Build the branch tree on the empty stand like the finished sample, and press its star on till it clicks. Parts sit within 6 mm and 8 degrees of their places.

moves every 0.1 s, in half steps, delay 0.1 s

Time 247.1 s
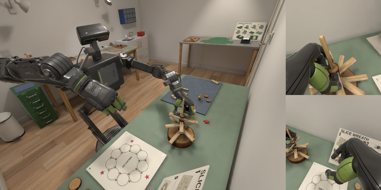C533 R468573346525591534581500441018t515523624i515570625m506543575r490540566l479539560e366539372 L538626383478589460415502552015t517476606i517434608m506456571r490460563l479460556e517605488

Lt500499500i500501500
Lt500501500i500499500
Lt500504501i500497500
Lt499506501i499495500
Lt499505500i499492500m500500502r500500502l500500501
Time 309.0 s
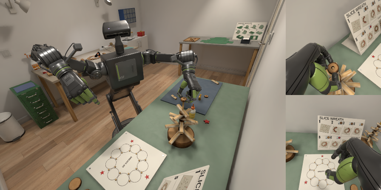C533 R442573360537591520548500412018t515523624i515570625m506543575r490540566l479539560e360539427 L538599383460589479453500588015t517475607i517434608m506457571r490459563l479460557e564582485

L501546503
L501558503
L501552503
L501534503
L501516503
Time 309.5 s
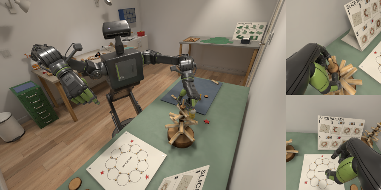C533 R442573360537591520548500412018t515523624i515570625m506543575r490540566l479539560e360539427 L538612383460589479453500588015t517475607i517434608m506457571r490459563l479460557e565588487

hold
hold
Lt501499500r500500499l500500499
Lt501500500i500501500l500500499
Lt500501500i500499500r500500501l500500501
Lt499504501i500497500r500500501l500500501
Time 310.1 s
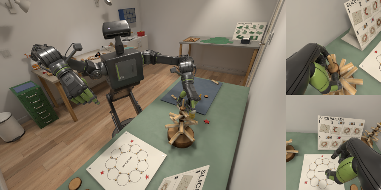C533 R442573360537591520548500412018t515523624i515570625m506543575r490540566l479539560e360539427 L538613383460589479453500588015t518475607i517434608m506457571r490459563l479460557e565590487

Lt498506501i499495499
Lt499505499i499493499m500500502r500500501l500500501
Lt500501499r500500502
Lm500500502
Lm500500502l500501501
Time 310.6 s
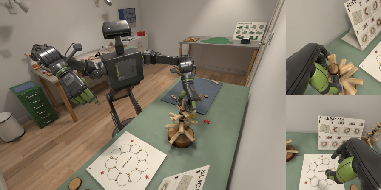C533 R442573360537591520548500412018t515523624i515570625m506543575r490540566l479539560e360539427 L538613383460589479453500588025t516481607i516427608m506457572r490459565l479460558e565590487

hold
L500496504
L505488507
L512478508
L519464512
L524456514
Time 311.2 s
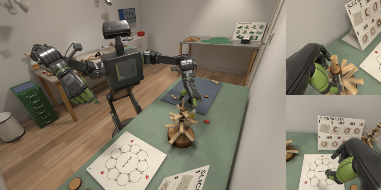C533 R442573360537591520548500412018t515523624i515570625m506543575r490540566l479539560e360539427 L539610384460589479453500588024t517481607i516426608m506457574r490459566l478461559e565589488

L522460513e505476512
L515472510e503482504
L508484506
hold
hold
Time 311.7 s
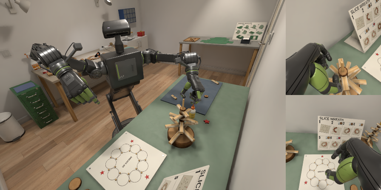C533 R442573360537591520548500413018t515523624i515570625m506543575r490540566l479539560e360538427 L543603386460589479453500588024t517481607i516426607m506457574r490459566l478461559e566584489

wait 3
Lt500500501i500499502
Lt501504508i499493510
Lt501514515i498481516
Lt499525515i499476513
Lt498525508i500482506
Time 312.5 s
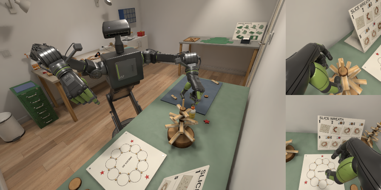C533 R442573360537591520548500412018t515523624i515570625m506543575r490540566l479539560e360538427 L543603386460589479453500588035t518486616i515415619m506457574r490459566l478461559e566585489

Lt499515501i501492500
Lt499507499i501496499
Lt499503499
hold
hold
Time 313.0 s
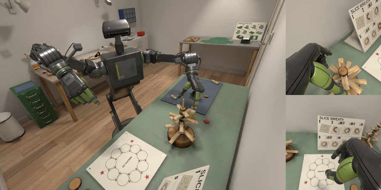C533 R442573360537591520548500413018t515523624i515570625m506543575r490540566l479539560e360538427 L543603386460589479453500588070t515512623i515396624m506457574r490459566l478461559e566585489

L508500515500496500500t500487501i500512501
L520506532500492500500t500485501i500512501
L538514557500486500500t500487501i500514500
L554520579500480500500i499512500
L565524593500474500500i500513500
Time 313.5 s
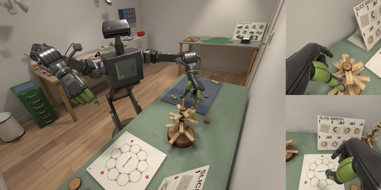C533 R442573360537591520548500413018t515523624i515570625m506543575r490540566l479539560e360538427 L547605392462589477448500585050t515498626i516409625m506457574r490459566l478461559e570586496

L569526600500474500500t500498498i500513500e530508605
L569528602500474500500t500491499i500512500
L569526602500472500500t500489500i500505500
L568524601501472498500t500488500i500504500
L568528601503474499500t500489500
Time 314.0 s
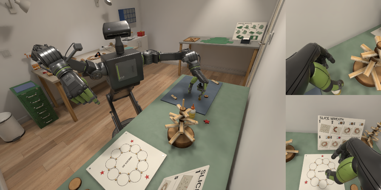C533 R442573361537591520548500412018t515523624i515570625m506543575r490540566l479539560e361539427 L566612418469589467428501570031t515488624i515427625m506457574r490459566l478461559e576589524

L569530602502474501500t500499500i500504500
L570528600500472500500t501488498i502516497m500500498r500500498l501500499
L568528601501472498500t500497500i500503500m499500500r500501500l501500500
L566526600501474498500t501486497i501510497m500500498r500500499l500500499
L566526600502474501500t500502501i499491501m500500501r500500501l500500501
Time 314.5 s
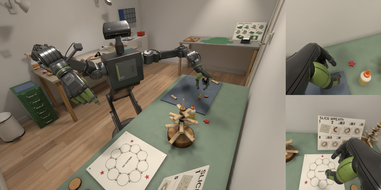C533 R442573360537591520548500413018t515523624i515570625m506543575r490540566l479539560e361539427 L585620445479590461413501549012t516475624i516438624m506457573r490460565l479461559e573589552

L569528600502472501500
L569528600501472498500
L569528600501472498500
L569526600501472498500
L569528600501472498500
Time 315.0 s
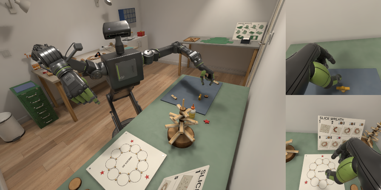C533 R442573361537591520548500413018t515523624i515570625m506543575r490540566l479539560e361539427 L604628472490590457403502525018t515476624i515430625m506457574r490460566l479461560e563584573

L569528600500472500500e469490538
L567528599502472501500e472494533
L568526597503472499500e479496523
L568528597503472499500
L568526597501472498500
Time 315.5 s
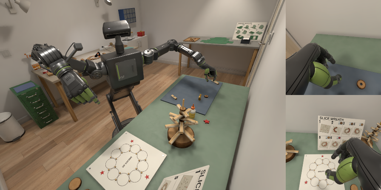C533 R442573361537591520548500412018t515523624i515570625m506543575r490540566l479539560e361539427 L623636499502590457400502500018t515477625i515430625m506457574r490460566l479461560e555581582

L567528599501472498500
L568526597501472498500
L564528591500474500500
L554534574500480500500
L543540553503486499500
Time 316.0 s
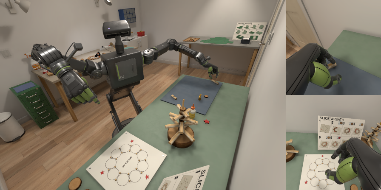C533 R442573361537591520548500412018t515523624i515570625m506543575r490540566l479539560e360539427 L642644525513590459403502475018t515477625i515430625m506457574r490460566l479461560e554580584

L528540530503490499500
L516534513
L507518504
hold
hold
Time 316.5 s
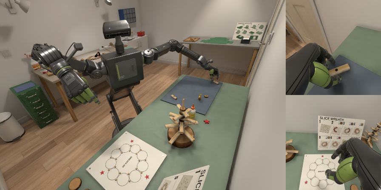C533 R442573361537591520548500412018t515523624i515570625m506543575r490540566l479539560e360539427 L649653534516591461405502468018t515477625i515430625m506457574r490460566l479461560e557581580

hold
hold
hold
L496496496
hold
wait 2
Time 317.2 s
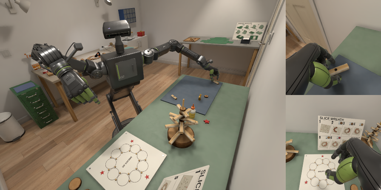C533 R442573361537591520548500412018t515523624i515570625m506543575r490540566l479539560e360539427 L649653533516591461405503468018t515477625i515430625m506457574r490460566l479461560e557581580

L504508502
L507518504
L505524503
L504524502
L500520500
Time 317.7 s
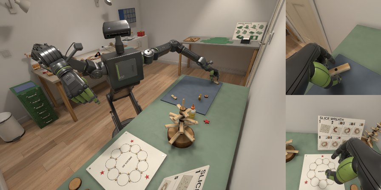C533 R442573361537591520548500412018t515523624i515570625m506543575r490540566l479539560e360539427 L650657534516591461405503467018t515477625i515430625m506457574r490460566l479461560e559582579

L500514500
hold
L498502499t499500500
hold
hold
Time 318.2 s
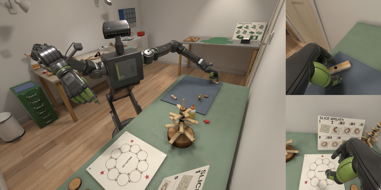C533 R442573361537591520548500412018t515523624i515570625m506543575r490540566l479539560e360539427 L650660534516591461406503467018t516476624i515430625m506457574r490460566l479461560e560583577

Lt499495500i500503500
hold
Lt499495500i500503500
Lt499494499i500503500
Li499503500
Lt498495500i499504500
Li500504500
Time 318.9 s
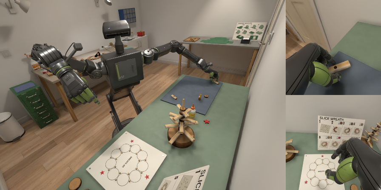C533 R442573361537591520548500412018t515523624i515570625m506543575r490540566l479539560e360539427 L650660534516591461405502467011t517471624i515434625m506457574r490460566l479461560e560583577

Lt498496500i500504500
Lt498494499i500505500
Lt498497499i500501500
Lt499493498i501505498m500500498r500500499l500500499
Lt499491498i501507498m500500497r500500497l501500497
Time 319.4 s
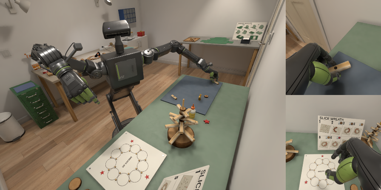C533 R442573361537591520548500412018t515523624i515570625m506543575r490540566l479539560e360539427 L650660534516591461405503467007t516469625i515437626m506457574r490460566l479461560e560583577

Li501507498m500500497
L500500500m500500497r500500497l501500497
Lm500500497r500500497
Lm500500497l500500498
Lm500500497r500500497l500500498
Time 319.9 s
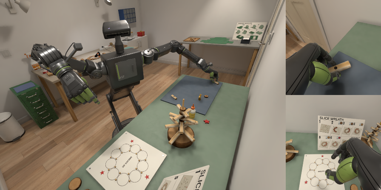C533 R442573361537591520548500412018t515523624i515570625m506543575r490540566l479539560e360539427 L650660534516591461405503467006t517469625i515438625m506456569r491460561l479461555e560583577

L500492500
L499476497m500500497r499499498l500499499
L493458487500504500500t500493498i501505499m500499498l500499499
L480446472500510500500t501495498i501504499r499498500l500499500e483498521
L465446453500518500500m500500501r500499501e484496519
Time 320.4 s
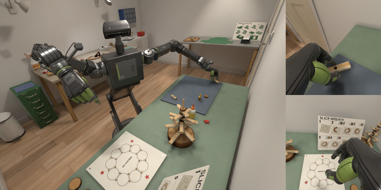C533 R443573361537591520548500413018t515523624i515570625m506543575r490540566l479539560e360539427 L649655532515591461405502469006t515468625i516437626m507456565r490459558l479460553e558582579

L452454431498526499500t501495499m500501502l500500501e486494515
L444460416500532500500r500500501
L437458408500534500500
L432456403500536500500
L433454401500538500500
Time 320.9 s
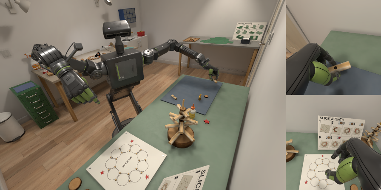C533 R442573361537591520548500412018t515523624i515570625m506543575r490540566l479539560e361539427 L635643512505591458400503495006t516468625i516437626m507457567r490458560l478460554e555581582

L434454400500538500500t501494498i500506498
L433456401500536500500t501493498
L433456401499536502500i501507498m500499499r500500499l501499499
L433456401499538502500t501492498r500499498
L433456401500538500500m500499498l500499499
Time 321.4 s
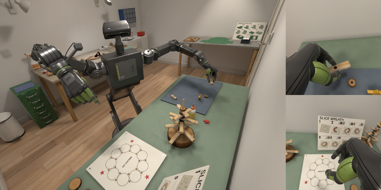C533 R442573361537591520548500412018t515523624i515570625m506543575r490540566l479539560e361539427 L617631485490591459404502529006t516468624i515437625m507456566r490458559l479459554e559581578

L433456401498536499500l500500499
L433454401498536499500r500500499
L433454401500536500500
L433456401500536500500t501494498
L435456402499536502500t500496499i500505499m500500501r500500501l500500501e537514418
